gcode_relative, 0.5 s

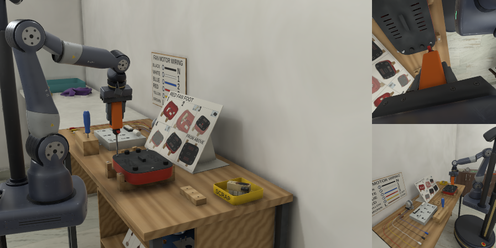R 305 178 243, -6 26 -96, -97 -23 0, 42. Base. Camera 144 -1387 617, 26 93 -25, 96 -27 0

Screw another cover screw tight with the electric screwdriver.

G91 G1 X0.6 Y0.1 Z-0.6 A0.0 B0.0 C0.0 S31.8
